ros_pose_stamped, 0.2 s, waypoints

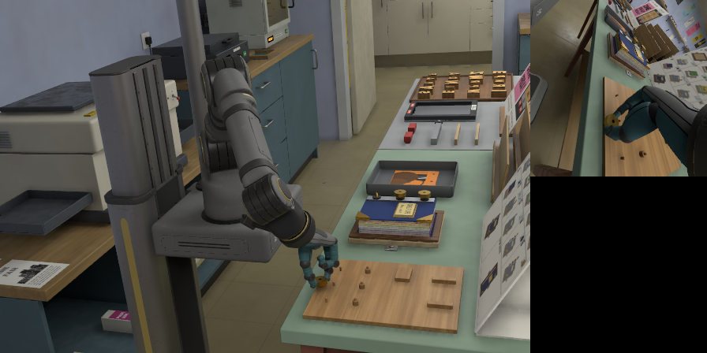R 350 -306 24, 0 0 -100, 57 82 0, 10, tips 13 22 104, 13 52 105, 6 37 58. Base. Camera 635 -1274 588, -34 88 -34, 94 32 -10
pose: {position: {x: 0.3502, y: -0.3060, z: 0.0244}, orientation: {x: -0.298, y: -0.955, z: -0.002, w: 0.001}}
gripper: {position: 0.0103}
thumb: {thumb_x: 0.0127, thumb_y: 0.0216, thumb_z: 0.1044}
index: {index_x: 0.0128, index_y: 0.0520, index_z: 0.1054}
middle: {middle_x: 0.0057, middle_y: 0.0371, middle_z: 0.0576}
base: {forward: 0.0000, left: 0.0000, turn_left: 0.000}

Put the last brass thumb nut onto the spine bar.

pose: {position: {x: 0.3523, y: -0.2911, z: 0.0490}, orientation: {x: -0.243, y: -0.970, z: -0.002, w: 0.001}}
gripper: {position: 0.0000}
thumb: {thumb_x: 0.0137, thumb_y: 0.0359, thumb_z: 0.1006}
index: {index_x: 0.0150, index_y: 0.0380, index_z: 0.1005}
middle: {middle_x: 0.0057, middle_y: 0.0370, middle_z: 0.0559}
base: {forward: 0.0000, left: 0.0001, turn_left: 0.000}
